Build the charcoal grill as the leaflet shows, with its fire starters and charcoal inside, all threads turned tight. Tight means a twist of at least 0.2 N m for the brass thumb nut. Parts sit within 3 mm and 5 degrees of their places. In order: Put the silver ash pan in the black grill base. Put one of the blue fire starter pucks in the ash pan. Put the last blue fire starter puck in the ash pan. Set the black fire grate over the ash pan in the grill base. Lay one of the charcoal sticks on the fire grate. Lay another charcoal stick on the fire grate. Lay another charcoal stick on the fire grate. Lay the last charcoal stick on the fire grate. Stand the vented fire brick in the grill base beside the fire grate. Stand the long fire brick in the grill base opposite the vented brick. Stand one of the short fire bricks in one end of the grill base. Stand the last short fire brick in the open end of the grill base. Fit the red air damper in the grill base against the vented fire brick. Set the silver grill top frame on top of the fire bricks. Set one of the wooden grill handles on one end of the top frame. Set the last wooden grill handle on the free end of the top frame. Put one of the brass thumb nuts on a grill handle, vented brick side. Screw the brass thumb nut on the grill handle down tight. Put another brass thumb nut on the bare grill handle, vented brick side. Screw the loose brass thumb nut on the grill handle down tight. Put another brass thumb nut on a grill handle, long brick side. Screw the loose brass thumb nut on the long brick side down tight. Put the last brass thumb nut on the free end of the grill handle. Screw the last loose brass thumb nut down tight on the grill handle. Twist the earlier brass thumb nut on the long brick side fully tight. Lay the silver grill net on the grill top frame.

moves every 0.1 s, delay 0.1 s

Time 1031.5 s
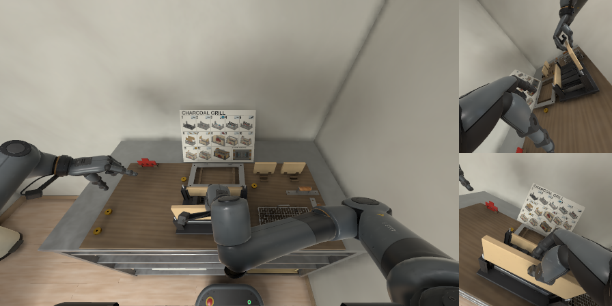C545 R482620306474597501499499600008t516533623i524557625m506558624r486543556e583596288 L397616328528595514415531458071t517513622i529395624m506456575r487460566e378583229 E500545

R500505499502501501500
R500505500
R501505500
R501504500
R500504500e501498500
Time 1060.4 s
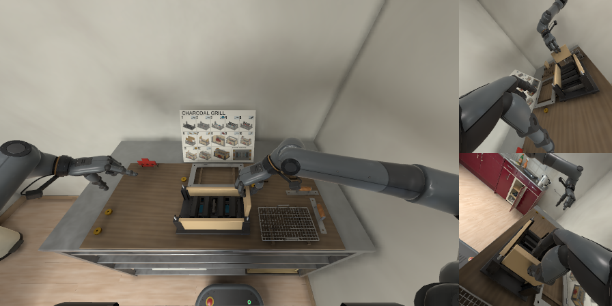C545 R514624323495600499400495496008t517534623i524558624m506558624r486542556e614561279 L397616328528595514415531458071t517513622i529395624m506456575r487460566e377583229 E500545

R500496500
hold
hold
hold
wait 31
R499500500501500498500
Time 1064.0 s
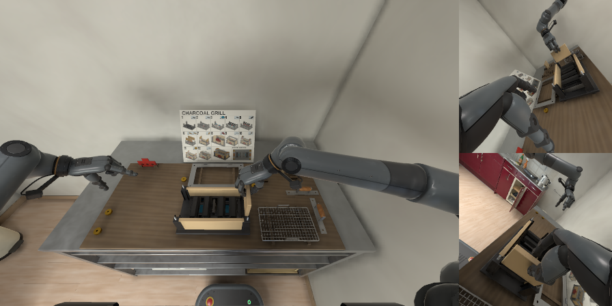C545 R514623323495600499400495496008t517534623i524558624m506558624r486542556e614561279 L397616328528595514415531458071t517513622i529395624m506456575r487460566e378583229 E500545

R499500500501500497500
R499501500500500497500
R500503500
R500505500
R500505499
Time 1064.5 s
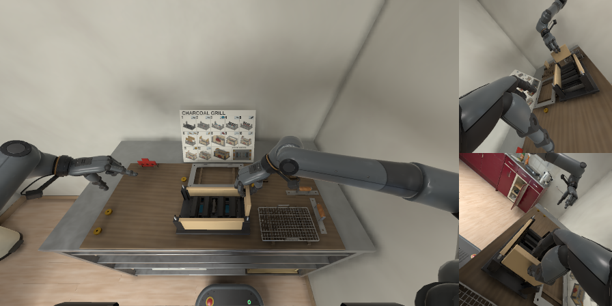C545 R514624323499600500400499496008t517534623i524558624m506558624r486542556e613561281 L397616328528595514415531458071t517513622i529395624m506456575r487460566e378583229 E500545

R500505499
R500504500t505532484i499483493
R500502500
hold
hold
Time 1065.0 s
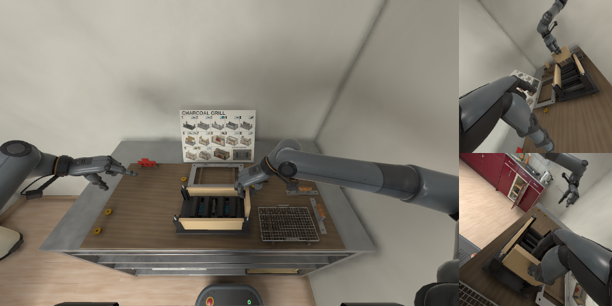C545 R514626323499600500400499496008t517534623i525558624m506558624r486542556e613562281 L397616328528595514415531458071t517513622i529395624m506456575r487460566e378583229 E500545

hold
hold
hold
R500500500
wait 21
R500508500
R500518500
R501524499
R501525500
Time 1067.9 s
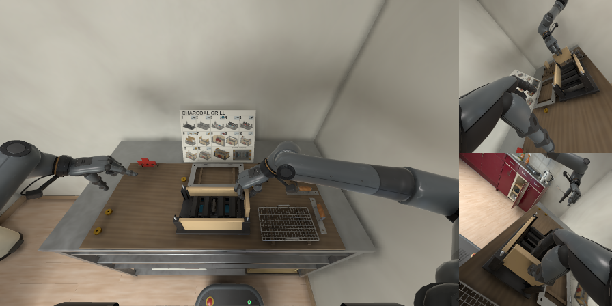C545 R514631323499600500400499496008t517534622i525558624m506558624r486542556e612565281 L397616328528595514415531458071t517513622i529395624m506456575r487460566e378583229 E500545

R500525499501499500500
R500524500
R500519499500500500500t504531486m500483491
R500514500
R500509500
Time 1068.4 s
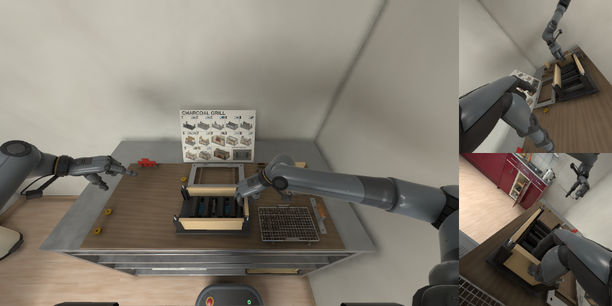C545 R514643323498600500400498495008t517534623i525558624m506558624r486542556e611571281 L397616328528595514415531458071t517513622i529395624m506456575r487460566e377583229 E500545

R500505500
R500502500
hold
hold
hold
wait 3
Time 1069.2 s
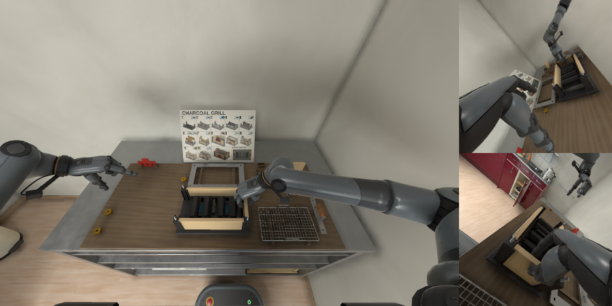C545 R514645323499600500400499495008t517534623i524558624m506557624r486542556e610572281 L397616328528595514415531458071t517513622i529395624m506456575r487460566e378583229 E500545

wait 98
Rt505531486i499482492m500483490
hold
hold
hold
hold
hold
hold
hold
hold
hold
hold
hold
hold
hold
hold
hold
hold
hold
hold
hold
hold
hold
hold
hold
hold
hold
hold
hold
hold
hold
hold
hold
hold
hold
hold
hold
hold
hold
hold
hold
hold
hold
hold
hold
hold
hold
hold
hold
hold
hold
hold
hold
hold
Rt502523491i499486494m500487493
Rt501508498i500495499m500496498
Rt500499500i500501500m500501500
Rt500499500i500502500
Rt500499500i500502500m500502500
Rt500499500i500502500m500502500
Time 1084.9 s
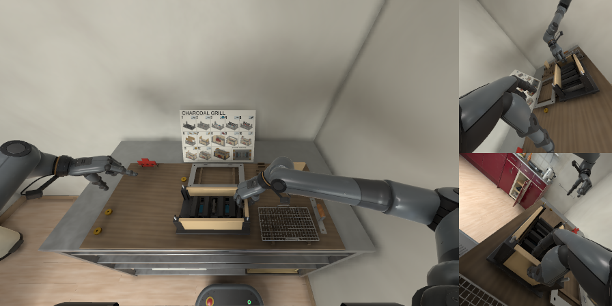C545 R514645323499600500400499495013t517531623i525560625m506560624r486542556e610572281 L397616328528595514415531458071t517513622i529395624m506456575r487460566e378583229 E500545

Rt500495500i501506500m500507500r500499502
Rt500495500r500499505
Rt500497500r500499505
Rr500499506
R500498500r500499505
R500488500r500499505
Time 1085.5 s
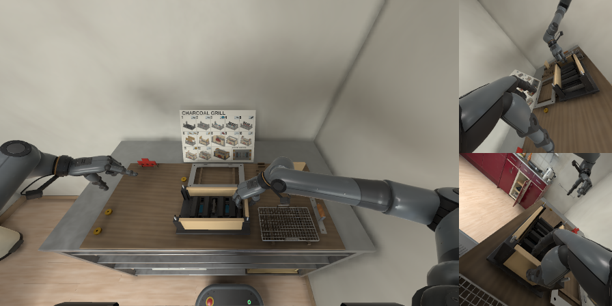C545 R514645323499600500400499495023t517527623i525566625m506566624r487541563e610572281 L397616328528595514415531458071t517513622i529395624m506456575r487460566e378583229 E500545

R501476500500501500500r500500503
R503468502500507500500e508481496
R506466504500513500500t500499500i500502500m500502500e511479492
R511472510500517500500e512480489
R518482515500519500500e511487486
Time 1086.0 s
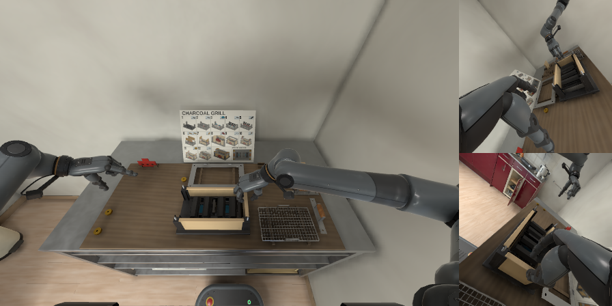C545 R516631325499600501400498508024t517526623i525567625m506567624r487540567e615563278 L397616328528595514415531458071t517513622i529395624m506456575r487460566e378583229 E500545

R525491521500519500500e510488486
R530499525500518500500e508493487
R533502528500518500500e507494488
R534504528500519500500
R533504528500519500500
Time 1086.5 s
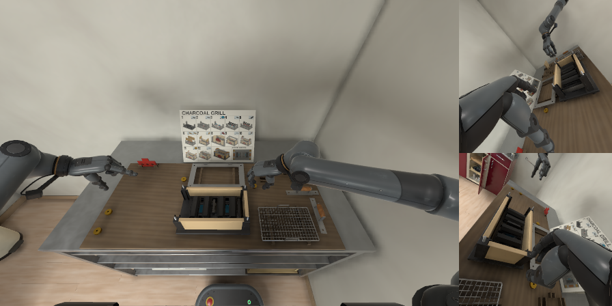C545 R530628337499600501409498542026t517526623i525568625m506568624r487540567e619559271 L397616328528595514415531458071t517513622i529395624m506456575r487460566e377583229 E500545

R533504528500518500500
R533504528500518500500
R534504528500519499500
R534504529500519499500
R534504528501519500500
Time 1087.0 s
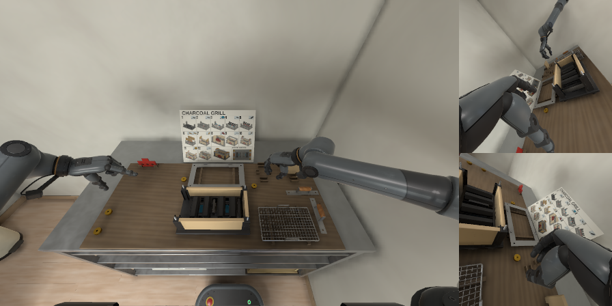C545 R548630353499600501429499570026t517526623i525568625m506568624r487540567e620559269 L397616328528595514415531458071t517513622i529395624m506456575r487460566e377583229 E500545

R533504528501518500500
R533503528500518499500
R533503528500519499500
R533504528501519499500
R533504528501518500500
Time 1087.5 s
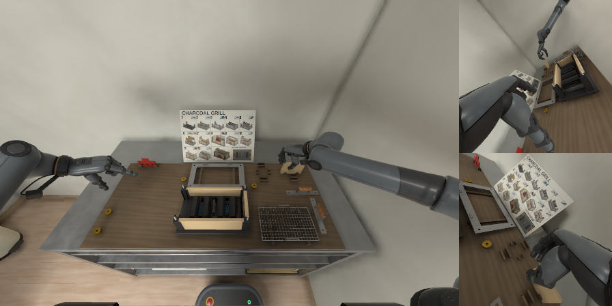C545 R566632369499600501457499590026t517526623i525568625m506568624r487540567e619563270 L397616328528595514415531458071t517513622i529395624m506456575r487460566e377583229 E500545

R533505528500518500500e494506510
R529508525500519500500
R524513520500518499500
R515518512500515499500
R507518506501511499500
